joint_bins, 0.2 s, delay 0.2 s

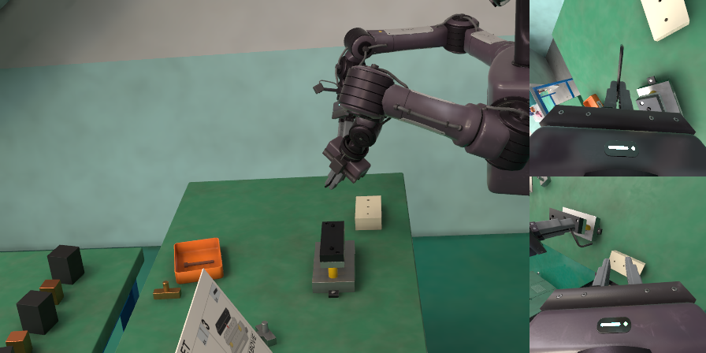R joints 100 52 -96 87 -73 29 -85, 548 -196 209, 2 49 -87, 58 -71 -39, 27. L joints 116 18 -119 109 -48 -16 -111, 531 -23 176, 52 -24 -82, -77 27 -57, 4. Torso joints 768. Base. Camera -62 1782 1053, 36 -84 -41, -93 -35 -9

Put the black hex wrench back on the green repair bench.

141 113 103 110 129 168 104 62 123 117 126 126 145 101 119 0 127 128 128 128
